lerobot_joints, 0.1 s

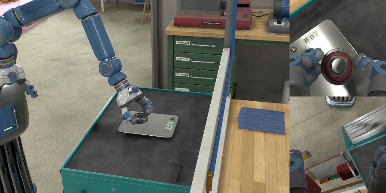R joints -24 33 -1 104 -23 53 -51, 440 -27 263, 0 0 -100, 0 100 0, 115, tips 0 -72 116, 15 70 117, -15 70 117. L joints 27 49 -3 96 -15 -11 66, 586 402 76, 64 8 -77, -3 -99 -12, 51, tips 0 38 116, 15 -31 116, -16 -39 118. Torso joints 390. Camera 1549 -513 833, -64 62 -46, 71 70 -3
{"right_j1.pos": -24.0, "right_j2.pos": 32.9, "right_j3.pos": -0.6, "right_j4.pos": 104.1, "right_j5.pos": -22.6, "right_j6.pos": 53.5, "right_j7.pos": -51.3, "right_grip.pos": 100, "right_thumb_x.pos": 0.0, "right_thumb_y.pos": -71.6, "right_thumb_z.pos": 115.8, "right_index_x.pos": 15.3, "right_index_y.pos": 70.4, "right_index_z.pos": 117.4, "right_middle_x.pos": -15.3, "right_middle_y.pos": 70.4, "right_middle_z.pos": 117.4, "left_j1.pos": 27.2, "left_j2.pos": 49.1, "left_j3.pos": -3.4, "left_j4.pos": 96.0, "left_j5.pos": -15.2, "left_j6.pos": -11.4, "left_j7.pos": 66.4, "left_grip.pos": 44, "left_thumb_x.pos": 0.0, "left_thumb_y.pos": 38.1, "left_thumb_z.pos": 115.7, "left_index_x.pos": 15.3, "left_index_y.pos": -31.3, "left_index_z.pos": 116.5, "left_middle_x.pos": -15.9, "left_middle_y.pos": -38.8, "left_middle_z.pos": 117.6, "t1.pos": 389.7}

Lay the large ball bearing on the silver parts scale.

{"right_j1.pos": -23.9, "right_j2.pos": 32.9, "right_j3.pos": -0.6, "right_j4.pos": 104.2, "right_j5.pos": -22.6, "right_j6.pos": 53.5, "right_j7.pos": -51.4, "right_grip.pos": 100, "right_thumb_x.pos": 0.0, "right_thumb_y.pos": -71.6, "right_thumb_z.pos": 115.8, "right_index_x.pos": 15.3, "right_index_y.pos": 70.4, "right_index_z.pos": 117.4, "right_middle_x.pos": -15.3, "right_middle_y.pos": 70.4, "right_middle_z.pos": 117.4, "left_j1.pos": 33.4, "left_j2.pos": 50.6, "left_j3.pos": 0.3, "left_j4.pos": 93.6, "left_j5.pos": -18.8, "left_j6.pos": -10.9, "left_j7.pos": 65.7, "left_grip.pos": 31, "left_thumb_x.pos": 0.0, "left_thumb_y.pos": 33.3, "left_thumb_z.pos": 114.6, "left_index_x.pos": 15.3, "left_index_y.pos": -31.7, "left_index_z.pos": 116.6, "left_middle_x.pos": -14.3, "left_middle_y.pos": -29.8, "left_middle_z.pos": 115.7, "t1.pos": 389.7}
